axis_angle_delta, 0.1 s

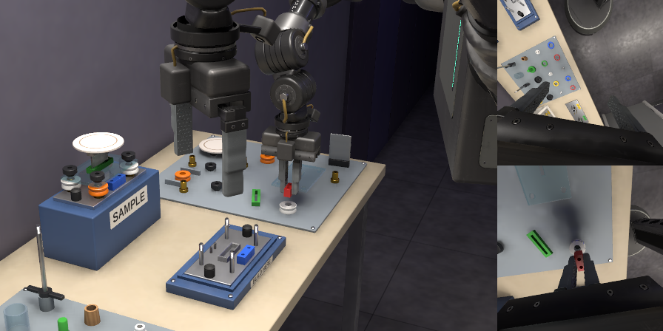R 386 -302 60, 0 0 -100, -98 20 0, 13. L 421 360 399, 0 0 -100, -61 79 0, 110. Camera 267 1093 728, 13 -90 -41, -99 -15 1

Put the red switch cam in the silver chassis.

right position: 2.9 5.1 1.1; rotation: -0.03 0.00 -1.00 1.0; gripper: 0.7
left position: -0.1 -0.1 0.1
